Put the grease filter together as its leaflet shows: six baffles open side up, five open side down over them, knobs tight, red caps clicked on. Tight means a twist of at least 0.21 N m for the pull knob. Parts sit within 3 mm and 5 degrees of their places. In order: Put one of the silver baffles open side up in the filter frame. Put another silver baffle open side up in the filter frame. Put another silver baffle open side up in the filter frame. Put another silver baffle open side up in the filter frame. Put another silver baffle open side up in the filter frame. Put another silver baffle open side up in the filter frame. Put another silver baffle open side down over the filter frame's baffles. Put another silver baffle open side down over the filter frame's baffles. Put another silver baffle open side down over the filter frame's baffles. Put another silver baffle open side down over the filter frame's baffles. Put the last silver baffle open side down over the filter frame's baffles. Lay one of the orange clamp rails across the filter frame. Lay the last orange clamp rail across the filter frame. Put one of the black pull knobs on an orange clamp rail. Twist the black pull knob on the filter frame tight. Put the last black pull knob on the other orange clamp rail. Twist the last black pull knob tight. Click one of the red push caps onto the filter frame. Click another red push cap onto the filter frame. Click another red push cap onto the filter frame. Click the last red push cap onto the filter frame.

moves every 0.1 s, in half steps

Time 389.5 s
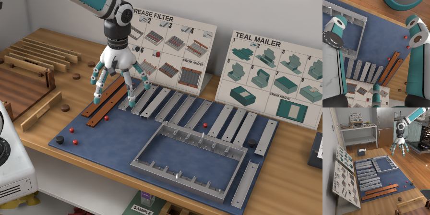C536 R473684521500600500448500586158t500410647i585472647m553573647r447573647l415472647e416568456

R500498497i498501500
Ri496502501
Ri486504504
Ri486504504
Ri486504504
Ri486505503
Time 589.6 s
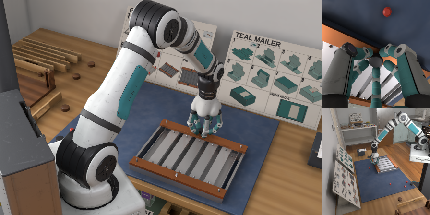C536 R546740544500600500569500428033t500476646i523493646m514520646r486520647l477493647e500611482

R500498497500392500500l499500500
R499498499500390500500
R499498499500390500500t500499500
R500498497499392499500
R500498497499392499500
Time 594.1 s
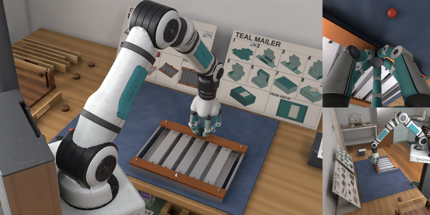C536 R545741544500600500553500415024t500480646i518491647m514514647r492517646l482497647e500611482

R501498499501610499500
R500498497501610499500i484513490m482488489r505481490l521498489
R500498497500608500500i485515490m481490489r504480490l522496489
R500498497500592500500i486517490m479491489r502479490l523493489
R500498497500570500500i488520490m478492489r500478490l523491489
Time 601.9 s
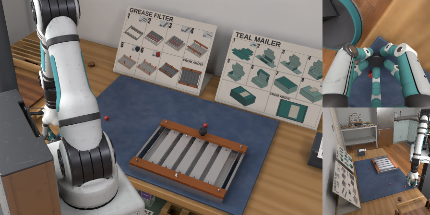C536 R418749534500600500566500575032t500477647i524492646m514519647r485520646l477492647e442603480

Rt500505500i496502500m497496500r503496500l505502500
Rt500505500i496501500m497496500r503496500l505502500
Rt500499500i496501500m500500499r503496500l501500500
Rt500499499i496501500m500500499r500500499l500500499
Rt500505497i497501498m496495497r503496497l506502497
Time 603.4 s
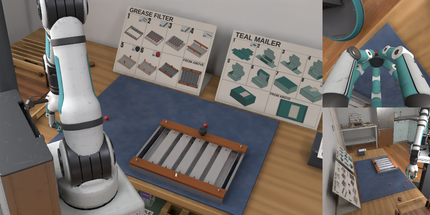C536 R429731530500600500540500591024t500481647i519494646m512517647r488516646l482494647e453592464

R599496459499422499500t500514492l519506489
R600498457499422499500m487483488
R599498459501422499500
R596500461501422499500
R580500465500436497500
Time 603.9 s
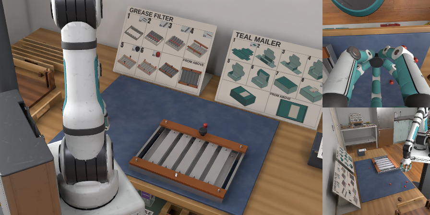C536 R453731520499600501477499597023t500482647i519494646m512517647r488517646l482494647e460589456

R543500480499466499500
R514498494
R501500499500498497500
hold
hold
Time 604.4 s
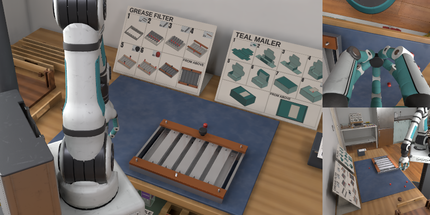C536 R458731518500600500462500592024t500482647i519494646m512517647r488516646l482494647e462589454

R519498515
R539498531499498501500
R565498530499484501500
R581498516500466500500
R586496487500444500500
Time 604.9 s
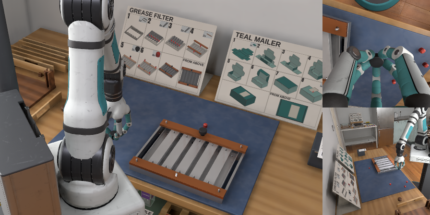C536 R470731523499600500451500587023t500482647i519494646m512517647r488517646l482494647e465590458

R584498463501430499500
R580498449501424499500
R580498444500424497500
R579498442500424497500
R577498444500424497500
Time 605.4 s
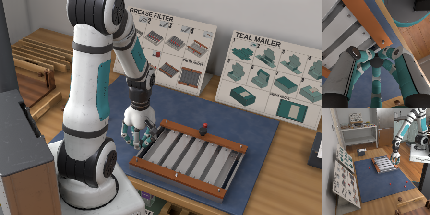C536 R492731511499600500407500538024t500482647i519494646m512517647r488516646l482494647e470589452

R577498444499426499500
R579498442499426499500
R579500442500426500500i485505492m487482488l519507489
R577500444501426499500
R570498448500432497500
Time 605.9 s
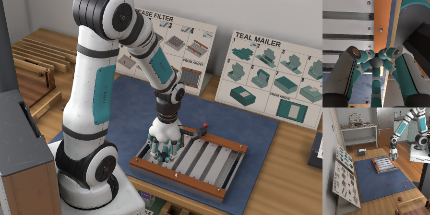C536 R513731497499600500404499471023t500482646i519494646m512517647r488517646l482494647e475588448

R554498457500446497500
R534500472499464499500
R517500485499482499500
hold
hold
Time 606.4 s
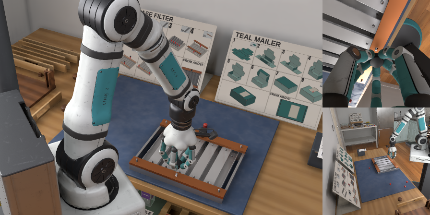C536 R521731491499600500416499445023t500482646i519494646m512517647r488517646l482494647e477588447

hold
hold
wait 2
R498498496
hold
Ri486505493m487481487r512485490l519506489
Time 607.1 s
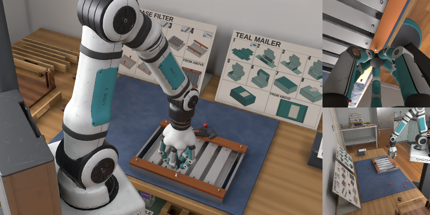C536 R521731491500600500416500445023t500482646i519494646m512517647r488517646l482494647e477588446

hold
R501500499
R500514500
R500532500
R500534500
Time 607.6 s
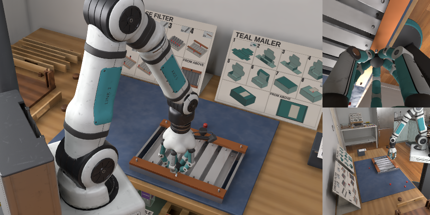C536 R521736491500600500416499445023t500482647i519494646m512516647r489517646l482494647e479589449

R501524499
R501516499
R500514497
hold
hold
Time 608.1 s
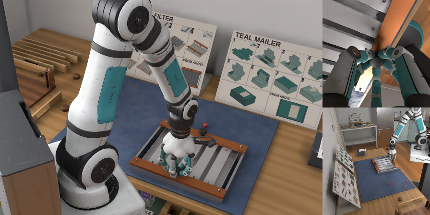C536 R521739491500600500416500445023t500482647i519494646m512516647r489517646l482494647e483591453

R498500496500544500500
R498500496500588500500
R498500496500604500500t501515492m485482486r510485490
R498500496500604500500
R498500496500606500500
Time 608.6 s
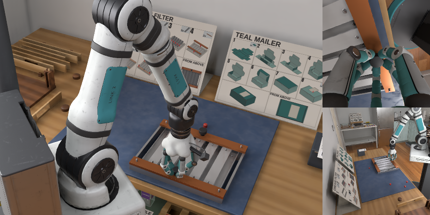C536 R521740491500600500402500521023t500481647i519494646m512516647r488516646l482494647e483591453

R497500497501606499500
R497500497501606499500
R499500499500606500500
R499500499500606500500
R499500499500606500500
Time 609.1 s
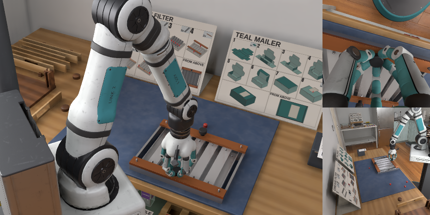C536 R521740491500600499463501593023t500481647i519494646m512516646r488516646l482494647e483591453

R499500499501606501500
R499500499501606501500
R499500499500606500500
R499500499500606500500
R499500499500606500500
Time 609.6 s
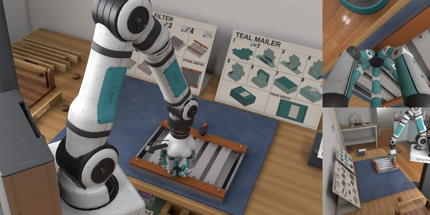C536 R521740491500600500564501577023t500481647i519494646m512516646r488516646l482494647e483591453

R500500500501606499500
R500500500501606499500
R501500499500606500500t501515492i487506493
R501500499500606500500
R501500499500606500500
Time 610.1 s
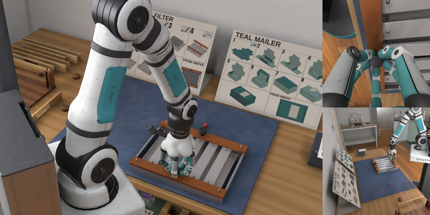C536 R521740491500600499600500500023t500481647i519494646m512516646r488516646l482494647e483591453

R500500497501606499500
R500500497501606499500
R500500497500606500500
R500500497500606500500
R500500497500606500500
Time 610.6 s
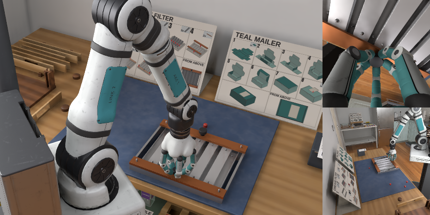C536 R521740491500600500556500417023t500481647i519494646m512516647r488516646l482494647e483591453

R500500497500606500500
R500500497500606500500
R500500497500606500500
R500500497500606500500t501515492
R500500497500596500500t501515492
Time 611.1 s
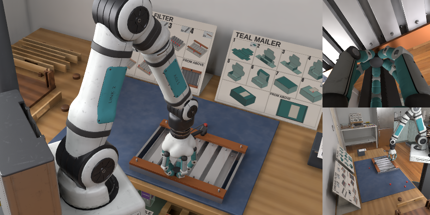C536 R521740491500600500463500407023t500481647i519494646m512516646r488516646l482494647e483591453

R500500497500558500500t501515492
Rt501515492
Rt501515492
Rt501515492
R498500496t501511495i491504496m490487492r508490494l514504493
R498500496500498500500t500503499i497501499m497496498r502497499l504501498
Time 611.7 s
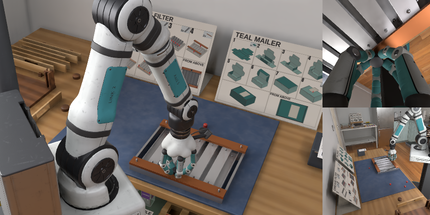C536 R521740491500600500449500414024t500481647i519494647m512516647r488516646l482494647e483591453

R498500496500494500500t500499500i501500500m500501500r500501500l499500500
R498502496500486500500r500501500
R498502496500472500500t500500499m501501499r500501499
R498500496500440500500t500500499i501500499l499500499
R500500497500412500500t500497500i503499500m503502500r498503500l497500500
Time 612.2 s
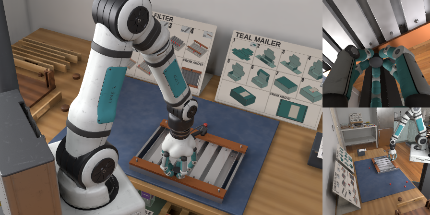C536 R521740491500600500479500402028t500478647i521494646m513518646r487518646l479493647e483591453

R500500497500398500500t500496499i504498500m503503500r498503500l496500499
R500498497500396500500i504498500m502502500
R500498497500396500500i501499500m500501500r500501500
R500498497500396500500
R501498499500394500500
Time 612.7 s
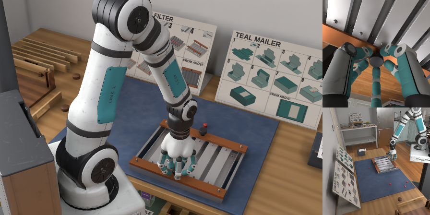C536 R521740491500600500568500427034t500475646i524492646m515520646r486520646l476493646e483591453

R501498499500394500500
R500500497501396501500
R499500499501396501500
R500498497500396500500r499500500
R500498497500396500500
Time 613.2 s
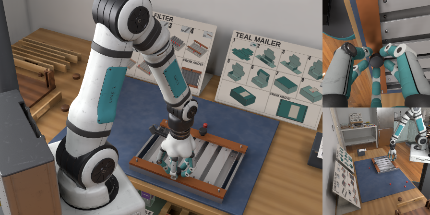C536 R521740491500600500599500515034t500475646i524492646m514520646r486520646l476493646e483591453

R500498497500396500500
R500498497500396500500
R499498499500396500500
R499500499500396500500
R500500497500394500500
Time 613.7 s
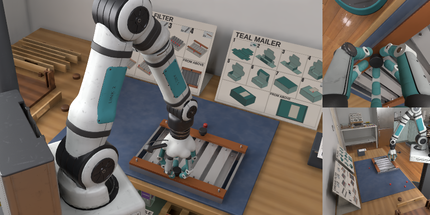C536 R521740491500600500545500589034t500475646i524492646m514520646r485520646l476493646e483591453

R500498497500394500500
R500498497500396500500
R500498497500396500500
R501498499500396500500
R501498499500396500500
